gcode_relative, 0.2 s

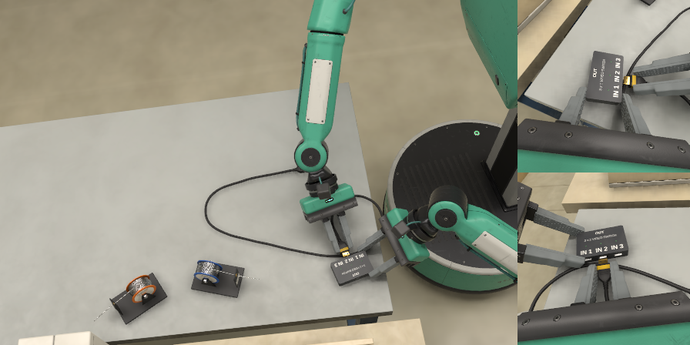R 557 306 21, -10 78 -61, 99 13 0, 19. L 510 356 20, 73 7 -68, 11 -99 1, 50. Camera 714 781 1234, -1 -50 -87, -97 21 -11

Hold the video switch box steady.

T1 G91 G1 X0.1 Y2.4 Z-0.1 A0.0 B0.0 C0.0 S1.2
T2 G91 G1 X0.0 Y0.0 Z0.0 A0.0 B0.0 C0.0 S39.5
